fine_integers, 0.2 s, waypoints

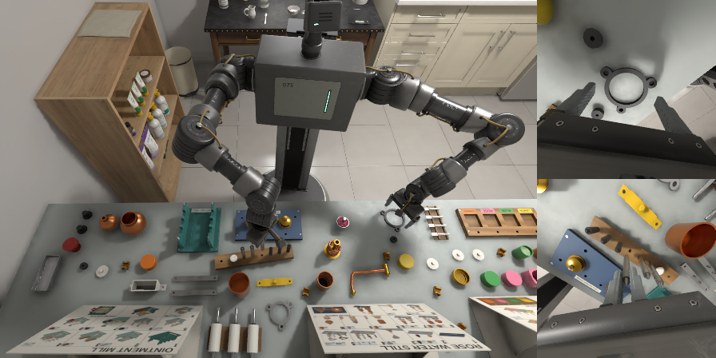R 558 -98 154, 1 0 -100, 88 -47 1, 13. L 344 433 44, 0 0 -100, -80 -60 0, 104. Base. Camera 911 -43 1090, -54 -6 -84, -12 99 1
55800,-9774,15441,26886,16172,79,1276,34441,43328,4424,-28112,13993,26,10351,0,0,0

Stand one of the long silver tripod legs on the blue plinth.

50928,-9495,16727,26102,17459,-53,0,34414,43304,4450,-28107,13993,21,10351,4,1,3
